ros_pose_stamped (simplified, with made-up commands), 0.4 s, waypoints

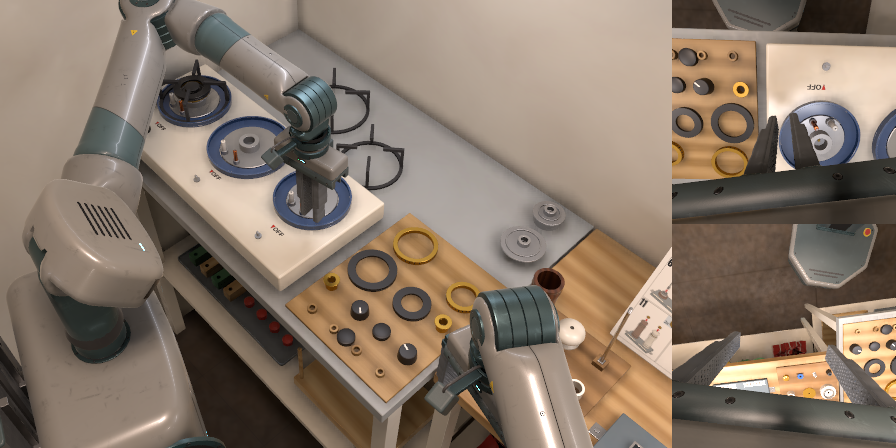R 431 -261 275, 0 0 -100, 0 100 0, 128. L 457 285 129, 0 1 -100, -44 90 1, 18. Base. Camera 108 -522 1135, 28 58 -77, 90 -44 0
right_pose: {position: {x: 0.4312, y: -0.2614, z: 0.2745}, orientation: {x: 0.000, y: -1.000, z: 0.000, w: 0.001}}
right_gripper: {position: 0.1280}
left_pose: {position: {x: 0.4571, y: 0.2852, z: 0.1294}, orientation: {x: 0.226, y: -0.974, z: -0.003, w: 0.000}}
left_gripper: {position: 0.0183}
base: {forward: 0.0000, left: 0.0000, turn_left: 0.000}

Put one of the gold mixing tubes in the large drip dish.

right_pose: {position: {x: 0.4317, y: -0.2622, z: 0.2739}, orientation: {x: 0.000, y: -1.000, z: 0.000, w: 0.002}}
left_pose: {position: {x: 0.4506, y: 0.1960, z: 0.0751}, orientation: {x: 0.147, y: -0.989, z: 0.000, w: 0.000}}
left_gripper: {position: 0.0463}
base: {forward: -0.0002, left: 0.0000, turn_left: 0.000}
